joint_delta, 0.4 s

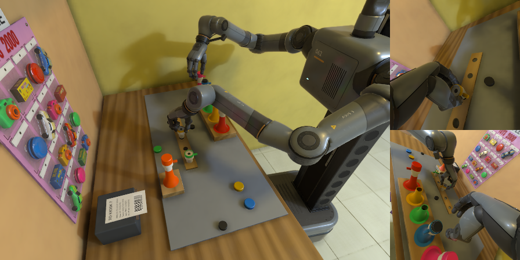R joints 23 67 -2 115 86 -80 -9, 550 -293 188, 1 1 -100, 71 70 2, 42, tips 17 18 124, 26 76 124, 6 76 125, -13 40 67. L joints 60 24 -53 81 48 -64 24, 670 -52 67, -1 0 -100, -80 60 0, 26, tips 17 -26 123, 25 -68 124, 6 -67 125, -13 -40 65. Torso joints 623. Base. Camera 701 616 626, -10 -75 -65, -99 16 -3

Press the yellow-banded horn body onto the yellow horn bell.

R503501500498501498500499t500500500i500500500m500500500r500500499 L541526522597517406569484t505460483i498521493m500522491r500500496 T499 B500500500
